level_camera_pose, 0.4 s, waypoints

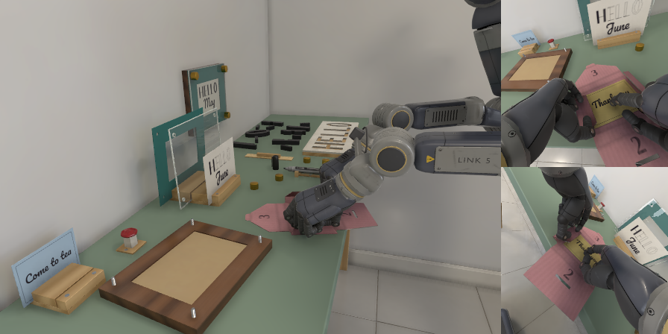R 179 378 722, -11 99 -3, -96 -11 -25, 0, tips 33 78 95, 29 110 121, 6 40 64, -10 38 58, -22 38 55. L 113 374 634, 2 93 36, 100 -1 -2, 18, tips 17 -24 106, 17 -70 108, 6 -44 74, -10 -40 66, -22 -39 60. Base. Camera 1201, -1 35 94, 100 4 0
R545595431489599497404489475000t500500500i500500500m500500500r500500500l500500500 L528594409502593536600499498018t500500500i500500500m500500500r500500500l500500500 B500500500

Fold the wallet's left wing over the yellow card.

R545596431491600498404491475000i501495503r500499500 L528595406502596529600498498018m501500500
